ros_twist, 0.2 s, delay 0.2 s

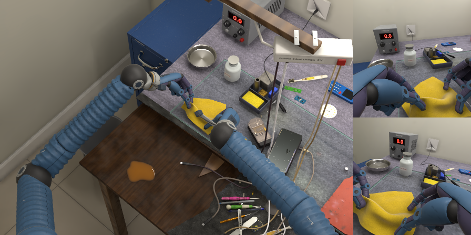R 816 302 87, 4 56 -83, 100 -8 0, 26, tips 15 12 144, 15 71 142, 6 35 79, -9 32 70. L 808 404 116, 9 -64 -77, -99 -13 0, 0, tips 16 -33 145, 15 -51 141, 7 -37 67, -9 -35 58. Camera -44 -324 1731, 40 37 -84, 65 -76 -2

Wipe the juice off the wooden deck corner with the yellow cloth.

right_twist: {linear: {x: 0.000, y: 0.000, z: 0.000}, angular: {x: 0.00, y: 0.00, z: 0.00}}
right_gripper: {position: 0.026}
right_thumb: {thumb_x: 0.000, thumb_y: 0.000, thumb_z: 0.000}
right_index: {index_x: 0.000, index_y: 0.000, index_z: 0.000}
right_middle: {middle_x: 0.000, middle_y: 0.000, middle_z: 0.000}
right_ring: {ring_x: 0.000, ring_y: 0.000, ring_z: 0.000}
left_twist: {linear: {x: 0.000, y: 0.000, z: 0.000}, angular: {x: 0.00, y: 0.00, z: 0.00}}
left_gripper: {position: 0.000}
left_thumb: {thumb_x: 0.000, thumb_y: 0.000, thumb_z: 0.000}
left_index: {index_x: 0.000, index_y: 0.000, index_z: 0.000}
left_middle: {middle_x: 0.000, middle_y: 0.000, middle_z: 0.000}
left_ring: {ring_x: 0.000, ring_y: 0.000, ring_z: 0.000}
